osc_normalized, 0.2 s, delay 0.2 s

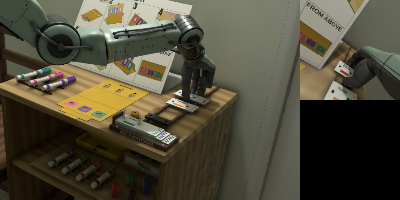R 798 -178 19, 0 0 -100, 98 22 0, 40, tips 19 26 149, 31 85 150, 8 85 150, -14 49 75. Camera -122 -898 537, 65 63 -43, 73 -68 9

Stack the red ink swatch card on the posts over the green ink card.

[0.000, 0.000, 0.027, 0.000, 0.000, 0.000, 0.57, 0.000, 0.000, 0.000, 0.000, 0.000, 0.000, 0.000, 0.000, 0.000, 0.000, 0.000, -0.006]
